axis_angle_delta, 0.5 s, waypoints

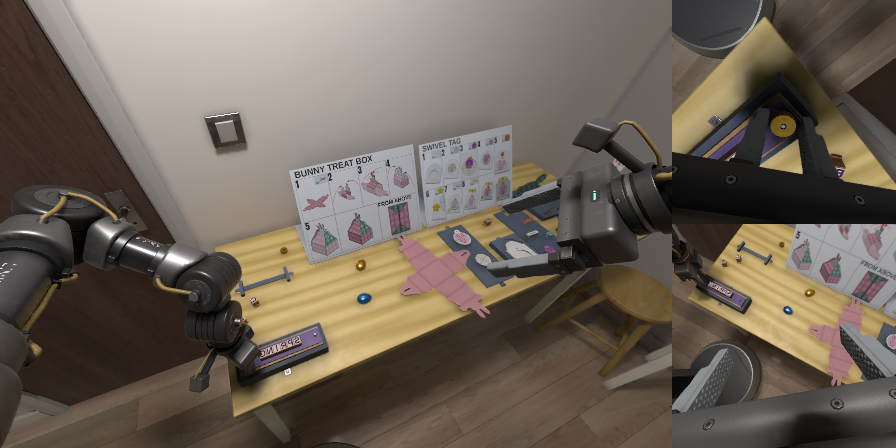R 407 -214 445, 36 50 -79, 90 -42 15, 110. L 336 236 58, 0 0 -100, 46 89 0, 31. Base. Camera 131 6 723, 71 5 -70, 7 -100 0

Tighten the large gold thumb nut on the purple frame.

right position: 0.0 0.0 0.0
left position: 0.0 0.0 0.0; rotation: 0.00 0.01 1.00 14.4; gripper: 1.1
base: 0.0 0.0 0.0
